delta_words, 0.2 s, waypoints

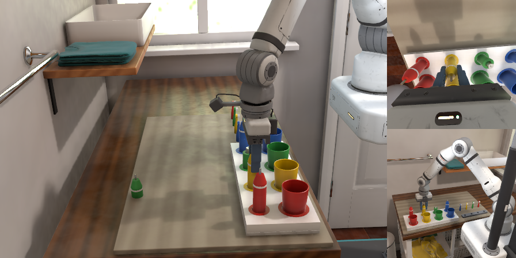R 121 469 874, -1 100 0, -1 0 100, 26. Base. Camera 570, -2 40 92, 100 4 0

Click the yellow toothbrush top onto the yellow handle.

R up 4 tipaway 0 close 26 B500500500
